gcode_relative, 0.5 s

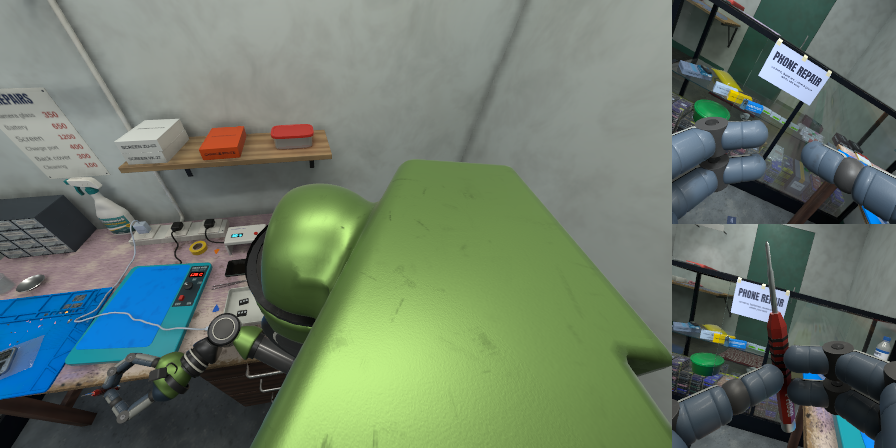R 526 -114 781, 89 41 18, 34 -88 34, 1, tips 0 -9 129, 12 9 131, -12 9 131. L 556 234 860, 95 32 -2, 30 -85 43, 20, tips 0 19 130, 12 -18 131, -12 -18 131. Base. Head -81 43. Camera 45 -82 1341, 11 -73 -68, -99 -16 0

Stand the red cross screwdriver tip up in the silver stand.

T1 G91 G1 X0.3 Y-0.1 Z-0.2 A0.0 B0.0 C-0.2 S0.0
T2 G91 G1 X0.1 Y0.3 Z-0.1
M100 (base) -3.9 4.6 -16.8
